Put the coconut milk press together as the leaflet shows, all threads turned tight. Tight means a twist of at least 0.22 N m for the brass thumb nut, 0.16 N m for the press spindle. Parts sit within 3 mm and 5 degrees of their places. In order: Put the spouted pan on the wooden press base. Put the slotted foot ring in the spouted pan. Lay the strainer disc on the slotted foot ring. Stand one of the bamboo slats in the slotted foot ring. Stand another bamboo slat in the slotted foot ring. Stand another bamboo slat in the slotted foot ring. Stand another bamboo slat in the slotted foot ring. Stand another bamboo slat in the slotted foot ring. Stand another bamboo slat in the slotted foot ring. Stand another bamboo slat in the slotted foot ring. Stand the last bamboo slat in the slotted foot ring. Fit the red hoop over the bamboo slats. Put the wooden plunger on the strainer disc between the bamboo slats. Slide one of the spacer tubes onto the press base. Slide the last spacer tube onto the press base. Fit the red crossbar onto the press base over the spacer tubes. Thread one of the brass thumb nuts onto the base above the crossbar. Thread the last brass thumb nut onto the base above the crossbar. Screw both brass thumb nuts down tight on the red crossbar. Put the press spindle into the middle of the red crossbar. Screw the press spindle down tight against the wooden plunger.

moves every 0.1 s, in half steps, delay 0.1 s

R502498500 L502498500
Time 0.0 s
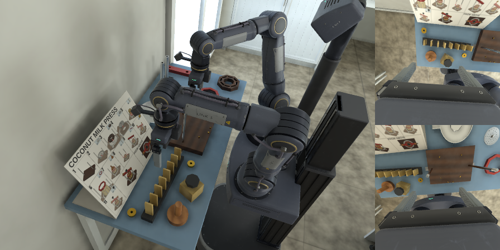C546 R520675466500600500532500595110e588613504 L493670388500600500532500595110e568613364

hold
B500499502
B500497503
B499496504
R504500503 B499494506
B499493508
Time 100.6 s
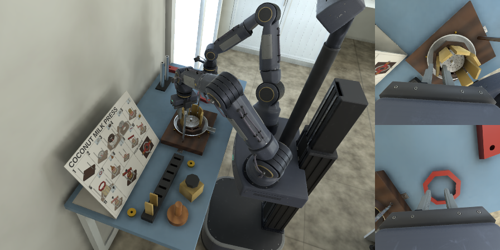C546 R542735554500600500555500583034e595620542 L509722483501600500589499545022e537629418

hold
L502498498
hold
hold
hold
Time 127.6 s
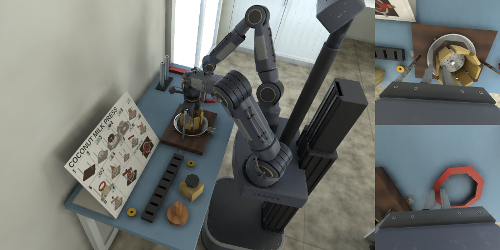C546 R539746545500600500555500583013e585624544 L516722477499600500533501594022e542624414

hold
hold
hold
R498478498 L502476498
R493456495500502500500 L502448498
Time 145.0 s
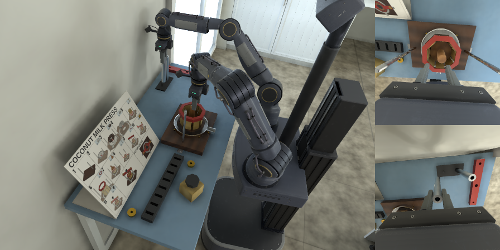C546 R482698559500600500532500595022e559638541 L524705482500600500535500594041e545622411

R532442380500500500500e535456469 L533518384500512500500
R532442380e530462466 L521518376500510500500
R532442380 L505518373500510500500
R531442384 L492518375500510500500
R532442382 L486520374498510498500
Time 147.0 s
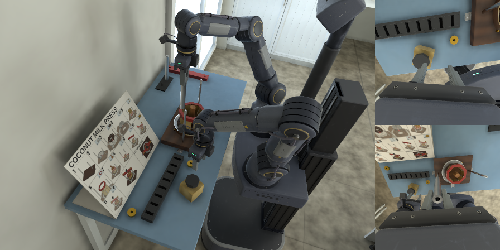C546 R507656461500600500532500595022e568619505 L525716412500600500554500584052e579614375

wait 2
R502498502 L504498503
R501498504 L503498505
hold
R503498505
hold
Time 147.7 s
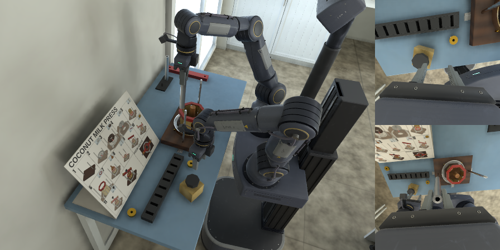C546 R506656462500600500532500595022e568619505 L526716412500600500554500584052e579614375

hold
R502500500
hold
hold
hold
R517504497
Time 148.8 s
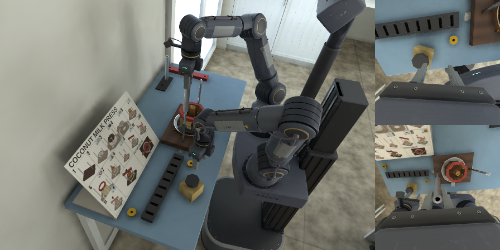C546 R511660461500600500532500595022e571618507 L526716412500600500554500584052e579614375

R502524502
R502524500
hold
R504502503
hold
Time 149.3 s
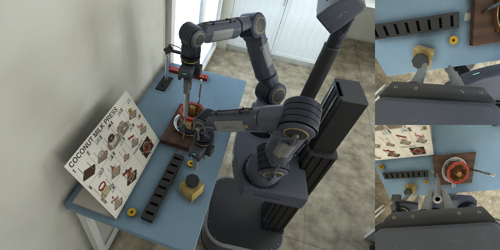C546 R511665461500600500532500595022e571618509 L526716412500600500554500584052e579614375

hold
R502520500
R502546500
R502568500
R502582500
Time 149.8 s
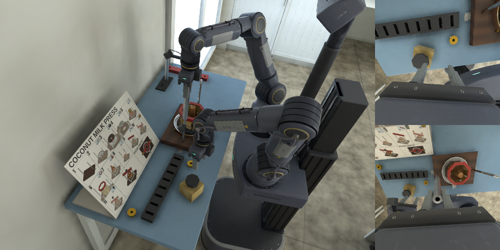C546 R511674461500600500532500595022e571618511 L526716412500600500554500584052e579614375

R502590502
R502592502
R502590500
R502588500
R502574500
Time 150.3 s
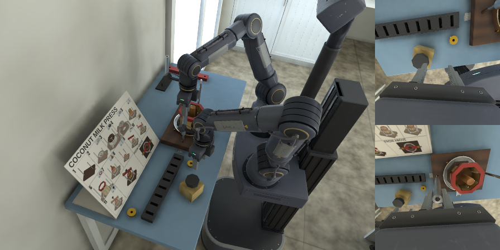C546 R510698461500600500532500595022e568620511 L526716412500600500554500584052e579614375

R502556500
R502540500
R502522500
R502510500
hold
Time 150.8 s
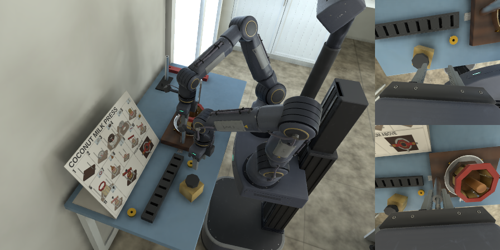C546 R510709461500600500532500595022e564622510 L526716412500600500554500584052e579614375

hold
R502498500
hold
hold
hold
R502498500500500500516
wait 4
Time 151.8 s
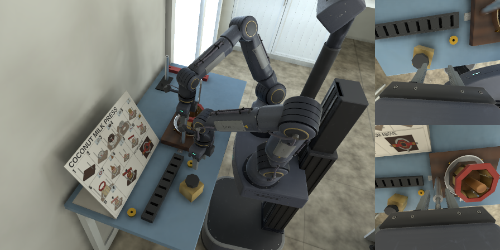C546 R510709461500600500532500595038e564622510 L526716412500600500554500584052e579614375

hold
hold
hold
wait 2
R502480502
R502460502500500502500
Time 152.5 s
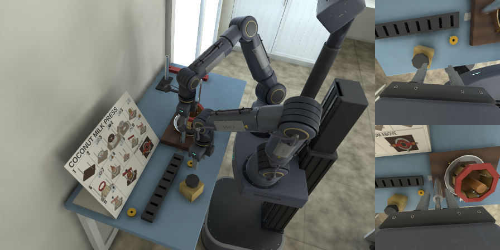C546 R510709461500600500532500595038e564622510 L526716412500600500554500584052e579614375

R504442501
R504434501
R502430500
R501438504
R498456522
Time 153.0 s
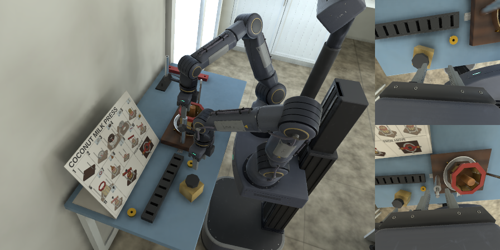C546 R510694461499600500532500595038e569619511 L526716412500600500554500584052e579614375

R493474543
R486490575
R481502600
R479508614
R476512620
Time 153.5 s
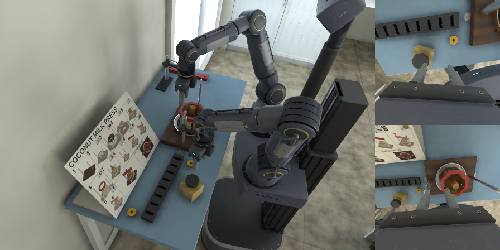C546 R507689479499600500532500595038e574618520 L526716412500600500554500584052e579614375

R476514620
R476514620
R476514620
R475514624502500500503
R476514622
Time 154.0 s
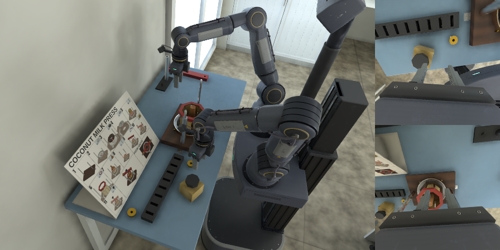C546 R501692509499600500532500595038e576620528 L526716412500600500554500584052e579614375

R476514618500500500500
R476516620e482528538
R478516620
R478514618
R476514620
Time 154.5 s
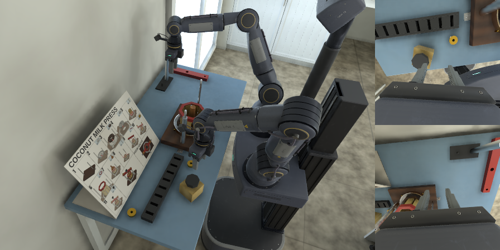C546 R494697542500600500532500595041e572626538 L526716412500600500554500584052e579614375

R474514619
R474514619
R477512612
R481512604
R484510583
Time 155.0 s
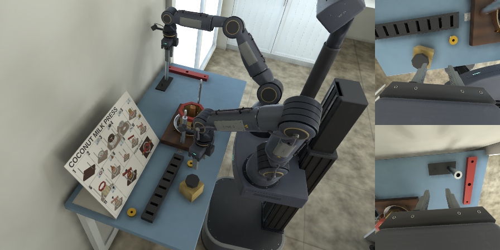C546 R487701574500600499532501595041e561640546 L526716412500600500554500584052e579614375

R489506553
R496500526
R499498508
hold
hold
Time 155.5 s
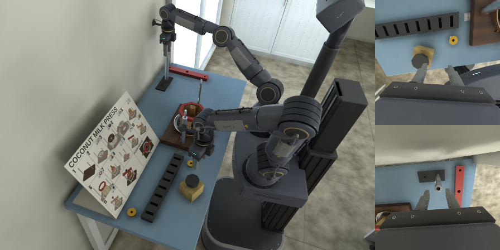C546 R485702588500600500532500595041e553653550 L526716412500600500554500584052e579614375

hold
hold
R503496496
R503496494
hold
hold
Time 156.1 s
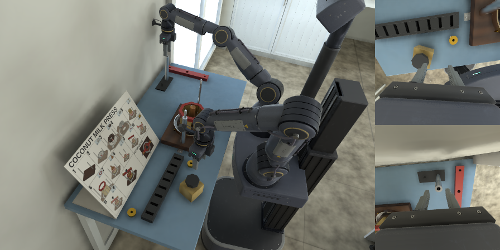C546 R484702587500600500532500595041e553652549 L526716412500600500554500584052e579614375

hold
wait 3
R502516502
R501532506
R503540505500500498500
R502538500
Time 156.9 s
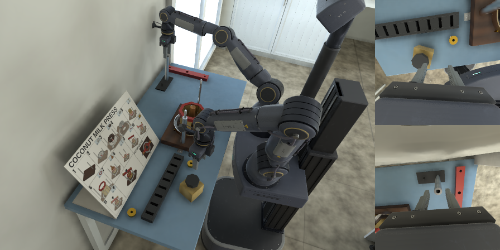C546 R484707588500600500532500595041e553653550 L526716412500600500554500584052e579614375

R502538498
R502530500
R502518500
hold
R502498498
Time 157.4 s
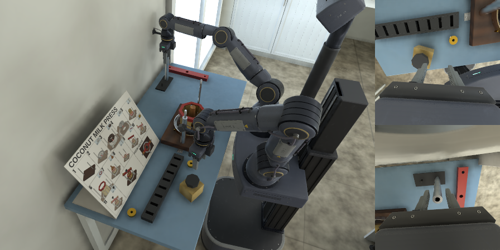C546 R484715588500600500532500595041e554654552 L526716412500600500554500584052e579614375

R502496498500500500460
hold
R502498498
hold
hold
hold
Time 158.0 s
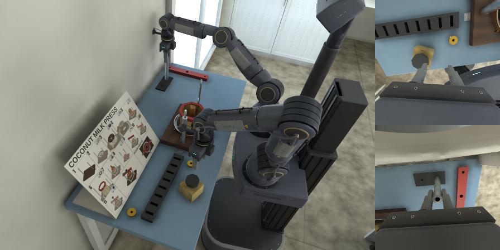C546 R484715588500600500532500595022e554654552 L526716412500600500554500584052e579614375

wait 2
R502478498
R503454496
R506438491
R513434480
R525436458
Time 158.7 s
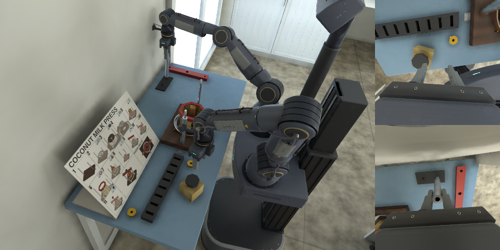C546 R485707588500600500532500595022e554653550 L526716412500600500554500584052e579614375

R539440437
R548438421
R551436413e573424476
R554434408
R553434411
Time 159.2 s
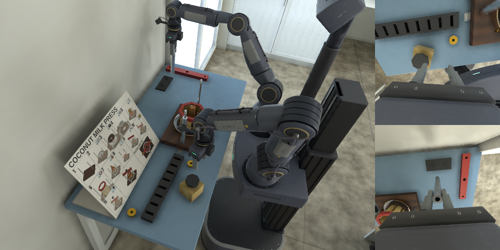C546 R496689568500600501532499595022e573629543 L526716412500600500554500584052e579614375

R552434409
R552434409
R553434411
R553434411500500502500
R554434410
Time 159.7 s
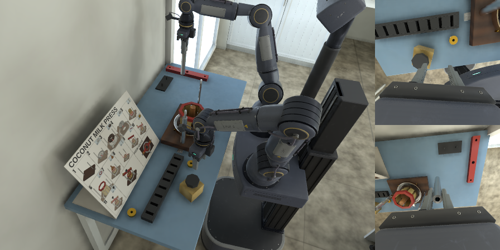C546 R508673546500600501532499595022e586619536 L526716412500600500554500584052e579614375

R554434410
R551436413
R545442422
R536454439
R525472458
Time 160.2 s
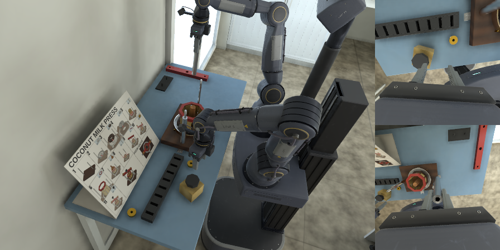C546 R522656522499600501532500595022e598614531 L526716412500600500554500584052e579614375

R514498476
R506518491
R504516499
hold
hold
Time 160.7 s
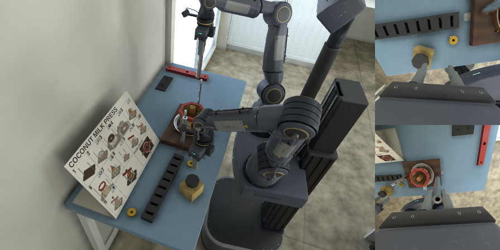C546 R525656516499600500532500595022e601613530 L526716412500600500554500584052e579614375

hold
hold
hold
R502500500
hold
hold
R502498500
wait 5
R515502496
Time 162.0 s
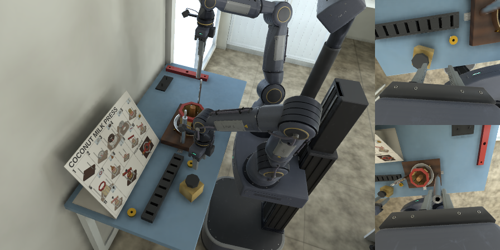C546 R525656517499600500532500595022e601614530 L526716412500600500554500584052e579614375

R526506492498500498500
R523512494
R512516498
R506520499 L500500500
R504522499
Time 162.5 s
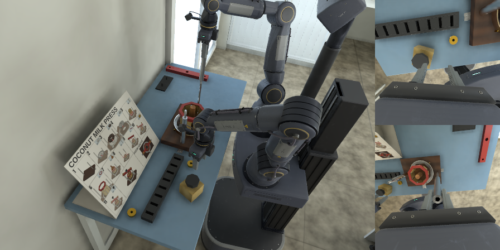C546 R529659515500600500532500595022e604613531 L526716412500600500554500584052e579614375

R504524499
R504522501
R502512500
hold
hold
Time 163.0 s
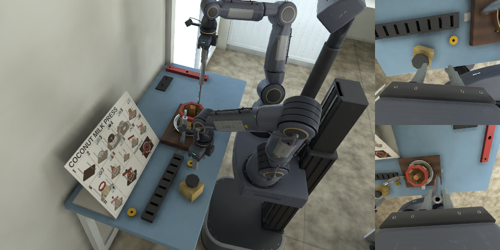C546 R529665515500600500532500595022e605613531 L525716412500600500554500584052e579614375

hold
R504520501
R504546501
R502570500
R502584498
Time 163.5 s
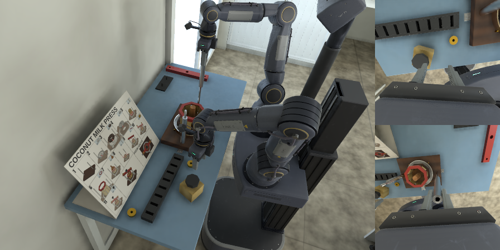C546 R529670516500600500532500595022e605613531 L525716412500600500554500584052e579614375

R502590498
R504592501
R504590501
R502588500
R502574500
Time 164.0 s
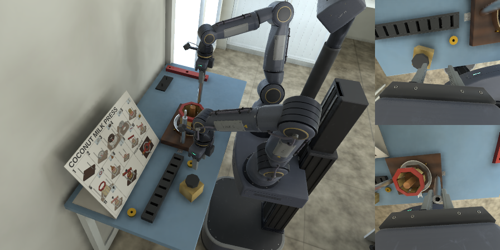C546 R529695515500600500532500595022e602614531 L525716412500600500554500584052e579614375

R504560499
R504538499
R504522501
R504510501
hold
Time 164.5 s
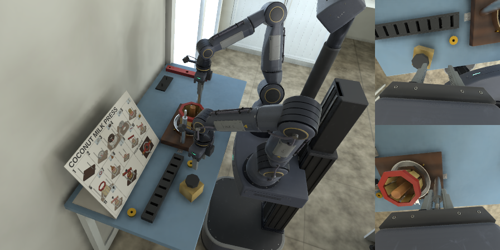C546 R529710515500600500532500595022e596615532 L525716412500600500554500584052e579614375

hold
R502498500500500500500
hold
L502498500
hold
R502500500500500500516
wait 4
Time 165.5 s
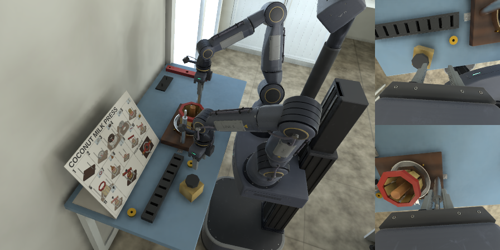C546 R529710515500600499532500595036e596615532 L526716412500600500554500584052e579614375

hold
hold
hold
hold
hold
R502476498502500500500
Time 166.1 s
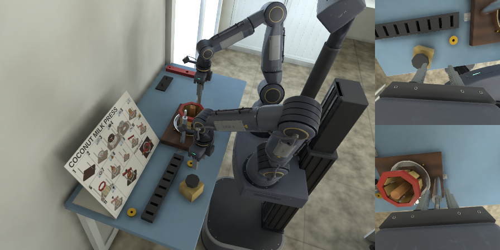C546 R529710515500600500532500595038e596615532 L526716412500600500554500584052e579614375

R502452498
R502436498
R502432498
R502434500
R501440504
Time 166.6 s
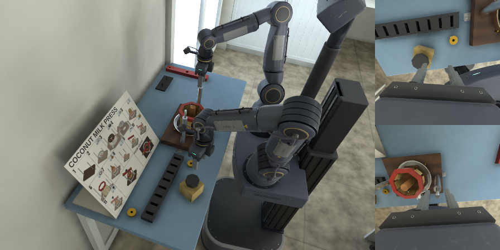C546 R529696515500600500532500595038e601614531 L526716412500600500554500584052e579614375

R498454522
R495476544
R490498575
R485520601500502500505
R486542609
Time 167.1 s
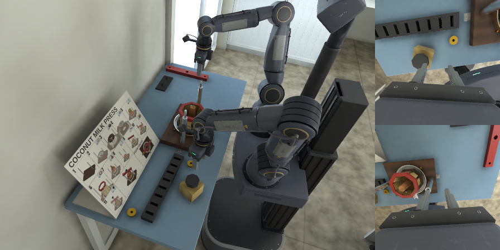C546 R527690531500600500532500595038e603614532 L525716412500600500554500584052e579614375

R486560609502500500508
R485566605
R485570603502500502503
R485570605
R485570605500500500504
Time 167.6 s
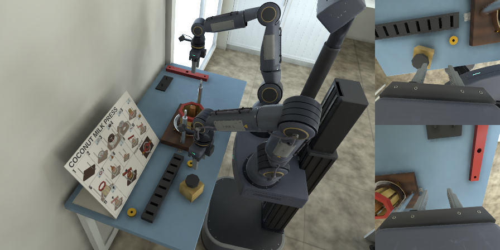C546 R523706557500600500532500595049e594617537 L525716412500600500554500584052e579614375

R485570605
R485572605502500502503
R485568601502500502500
R485568601502500500503
R484566597
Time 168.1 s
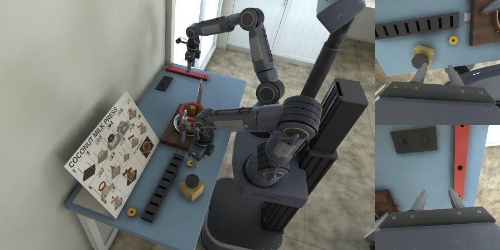C546 R519725586500600500532500595059e580629549 L526716412500600500554500584052e579614375

R485560591
R489546569
R492530545
R496514522
hold
